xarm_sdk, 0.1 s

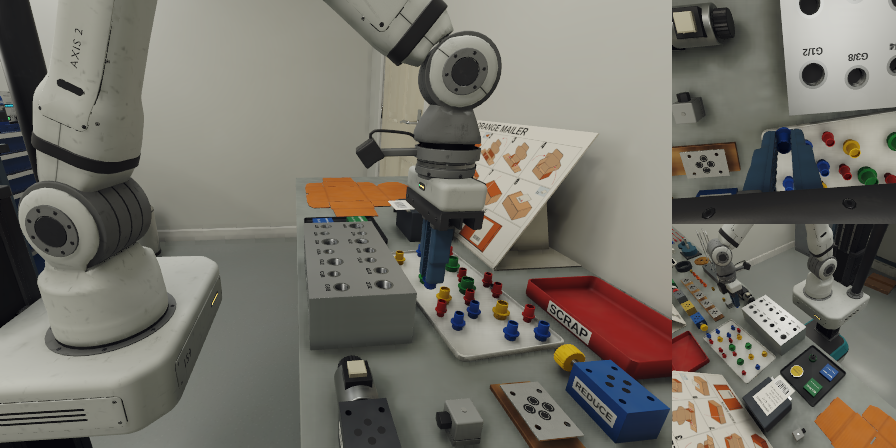R 503 -89 917, 0 0 -100, -3 100 0, 12. Base. Camera 350 -456 1114, 8 94 -34, 100 -8 1
arm.set_servo_cartesian([503.2, -88.6, 917.0, 180.0, -0.2, -178.0])
arm.set_gripper_position(89)
base.move(0.0, 0.0, 0.0)

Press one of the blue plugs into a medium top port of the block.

arm.set_servo_cartesian([458.8, -76.9, 932.8, 179.9, -0.5, -178.0])
arm.set_gripper_position(0)
